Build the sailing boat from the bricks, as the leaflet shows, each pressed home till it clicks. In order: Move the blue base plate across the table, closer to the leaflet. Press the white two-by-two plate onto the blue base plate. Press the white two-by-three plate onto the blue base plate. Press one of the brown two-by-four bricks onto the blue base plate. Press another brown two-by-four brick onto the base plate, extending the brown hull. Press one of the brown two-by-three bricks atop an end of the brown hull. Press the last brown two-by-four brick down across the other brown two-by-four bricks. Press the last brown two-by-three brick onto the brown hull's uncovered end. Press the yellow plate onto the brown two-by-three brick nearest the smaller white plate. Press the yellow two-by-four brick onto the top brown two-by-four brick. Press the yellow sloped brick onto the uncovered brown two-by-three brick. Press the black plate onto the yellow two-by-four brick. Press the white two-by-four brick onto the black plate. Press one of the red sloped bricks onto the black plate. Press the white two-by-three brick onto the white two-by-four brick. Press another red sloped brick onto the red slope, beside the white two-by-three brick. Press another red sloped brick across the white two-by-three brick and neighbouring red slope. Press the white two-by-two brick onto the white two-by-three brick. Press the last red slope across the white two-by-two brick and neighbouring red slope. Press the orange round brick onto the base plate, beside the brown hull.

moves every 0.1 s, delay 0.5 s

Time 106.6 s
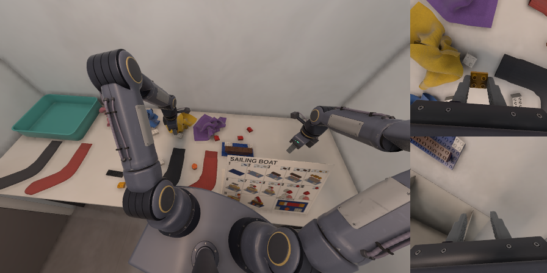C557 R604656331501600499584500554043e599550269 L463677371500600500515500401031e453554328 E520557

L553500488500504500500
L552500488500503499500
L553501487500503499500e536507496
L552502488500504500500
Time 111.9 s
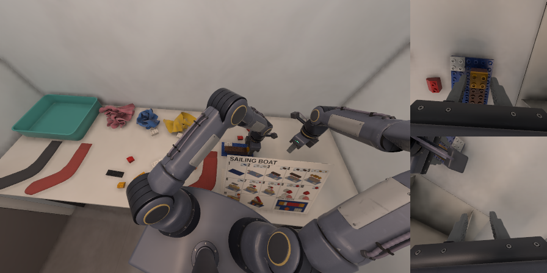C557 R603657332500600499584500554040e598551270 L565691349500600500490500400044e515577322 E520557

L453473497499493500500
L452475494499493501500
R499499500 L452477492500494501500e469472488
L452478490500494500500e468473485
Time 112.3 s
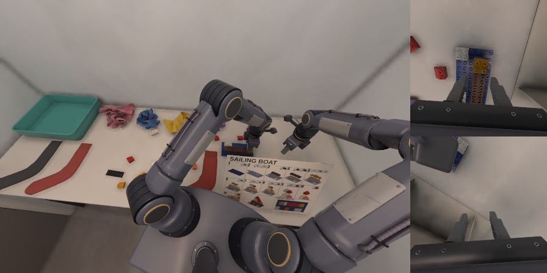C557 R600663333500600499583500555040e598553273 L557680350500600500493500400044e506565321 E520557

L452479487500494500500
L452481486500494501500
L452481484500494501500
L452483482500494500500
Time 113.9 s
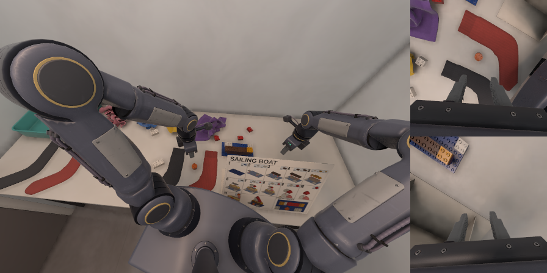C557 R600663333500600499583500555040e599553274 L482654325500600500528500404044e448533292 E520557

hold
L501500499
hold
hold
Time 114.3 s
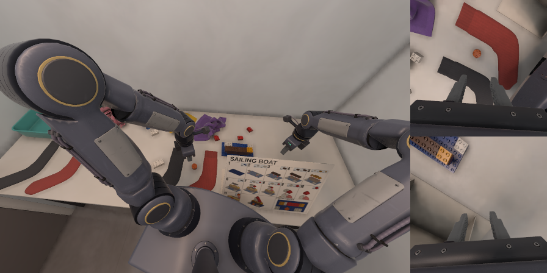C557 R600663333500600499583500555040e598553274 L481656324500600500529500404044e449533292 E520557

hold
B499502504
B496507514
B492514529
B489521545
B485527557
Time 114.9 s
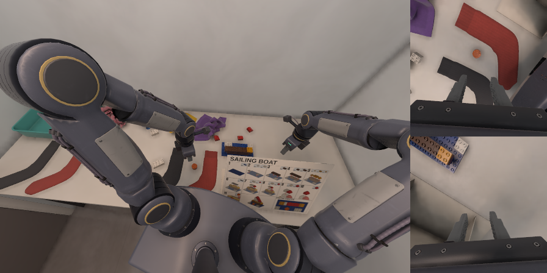C557 R600663333500600499583500555040e598553274 L482656324500600500529500404044e449533293 E520557

L498500500 B483531563
B481533568
B481533570
B481532568
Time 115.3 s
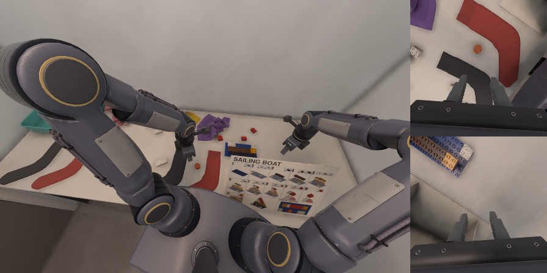C557 R600663333500600499583500555040e595553276 L481656324499600500529500404044e445533291 E520557

B483529561
B487524551
B490518538
B494510522
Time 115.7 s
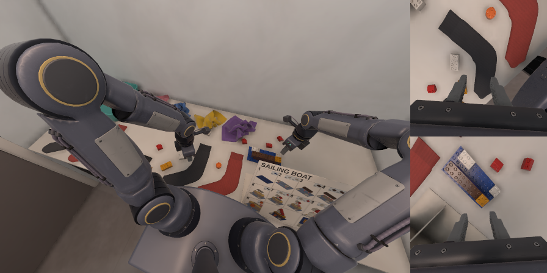C557 R600663332500600499583500555040e595553276 L482656323500600500529500404044e445533290 E520557

B498504510
L502499499500500500500 B501502512
B502505524
B502508540
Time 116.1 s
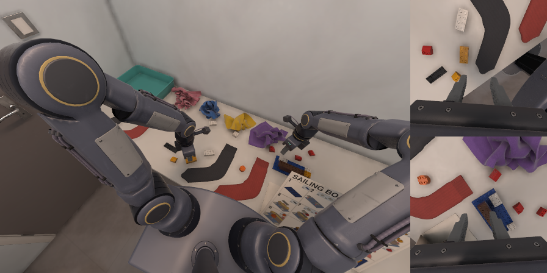C557 R601663333501600499583500555040e598553275 L482656324500600500529500404044e449533292 E520557

B502510552
B503512562
B503513568
B503514571
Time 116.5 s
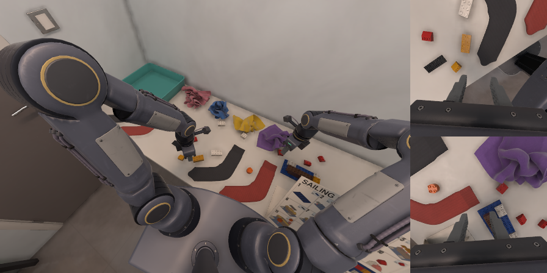C557 R600663333500600499584500555040e597553276 L482656324500600500529500404044e447534293 E520557

B503514569
B503512563
B502510553
B502508542
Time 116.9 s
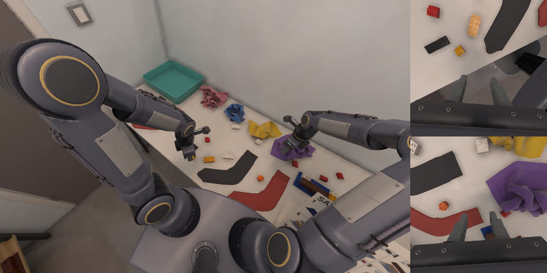C557 R600663333500600499583500555040e597553277 L482656324500600500529500404044e447534292 E520557

B502506528
B501502513
hold
hold
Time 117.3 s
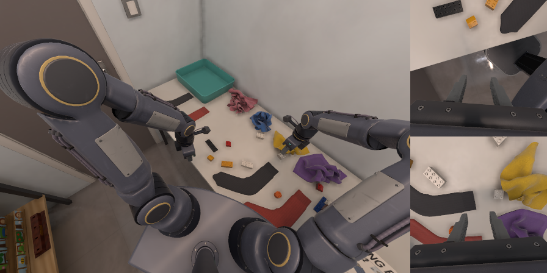C557 R600663333500600499583500555040e598553275 L482656324500600500529500404044e448534292 E520557

hold
hold
E499500
E485500
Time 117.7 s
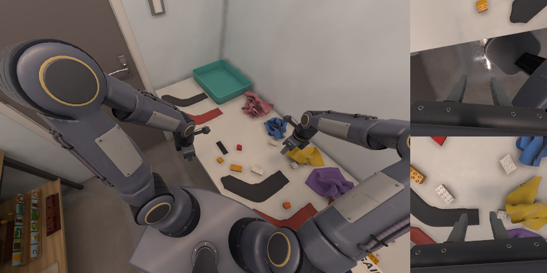C557 R600663332500600499583500555040e599553273 L482656324500600500529500404044e450534292 E520557

E457498
E423497
E392495
E373495
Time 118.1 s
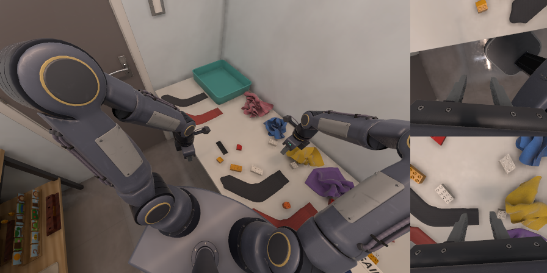C557 R600663333500600499583500555040e598553274 L482656324500600500529500404044e449534293 E520557

E368495
E378495
E403496
E437497
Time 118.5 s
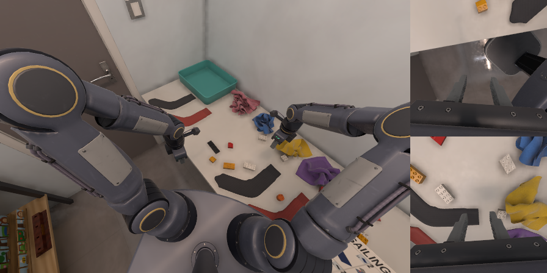C557 R577663351500600499570500571040e587553293 L463656318500600500548500412044e438534281 E508556

hold
hold
hold
hold
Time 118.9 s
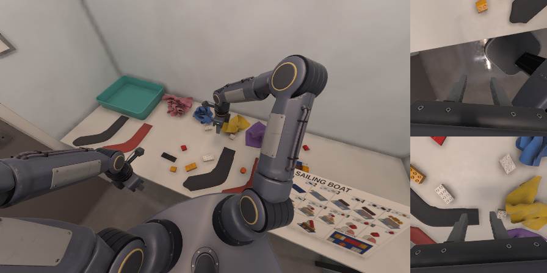C555 R503664373501600500523500597040e542554329 L423657285500600500587500450044e421534240 E477555

hold
hold
R497503492500497500500
R492507484500493500500
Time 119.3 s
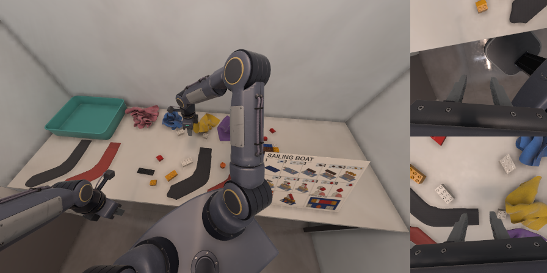C555 R480664372501600500507500600040e526554335 L416657272500600500594500465044e421534227 E468555

R487511476500489500500
R484513470500486500500
R482515465500485500500
R480516462500485500500
R479518461500485501500
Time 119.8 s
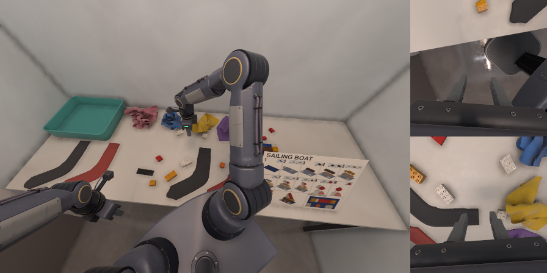C555 R479665370501600500503500600040e525554335 L415657272500600500594500465044e421534227 E467555

R479518461500484501500
R480518461500485500500
R480518462500486500500
R480520463500485501500
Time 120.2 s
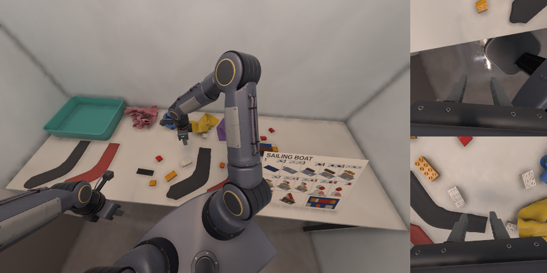C555 R472671357501600500483500599040e518555334 L416657272500600500594500465044e421534227 E467555

R481522465500485501500
R484522469500487500500
R487522475500489500500
R492519485500492500500
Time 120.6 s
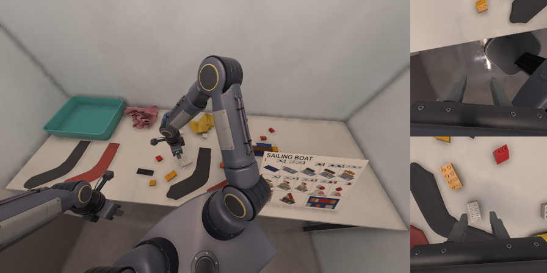C555 R462680340501600500461500592040e505558333 L416657272500600500594500465044e421534227 E467555

R497514492500494501500
R499507496
hold
R501500500500500500500
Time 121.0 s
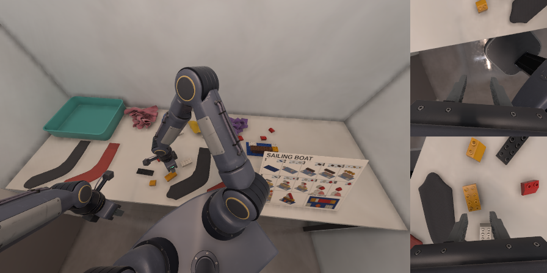C555 R454689326500600500442500581040e491563330 L416657272500600500594500465044e421534227 E467555

hold
R501501500
R501508500
R502515500
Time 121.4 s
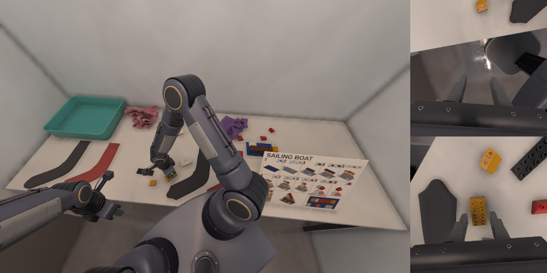C555 R453695322500600500436500577040e487566329 L416657272500600500594500465044e421534227 E467555

R502517499
R501513499
R501507500
hold
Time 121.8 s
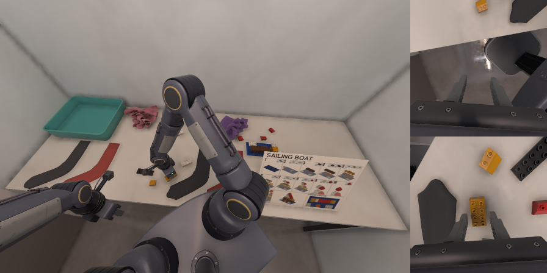C555 R453696323500600500436500577040e486567330 L416657272500600500594500465044e421534227 E467555

hold
hold
R500499499500500500460
hold
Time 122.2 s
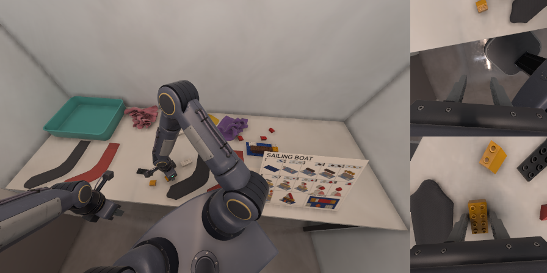C555 R453702323500600500436500577040e482571330 L416657272500600500594500465044e421534227 E467555

hold
hold
hold
hold
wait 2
